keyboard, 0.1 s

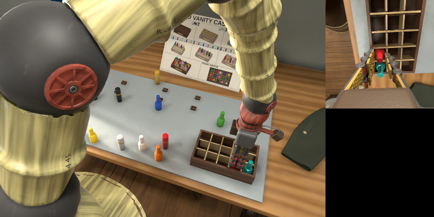R 240 724 463, 0 100 0, 36 0 93, 27. Base. Camera 820, -1 72 69, 100 1 0

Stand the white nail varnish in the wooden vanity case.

> a15 r9 w4
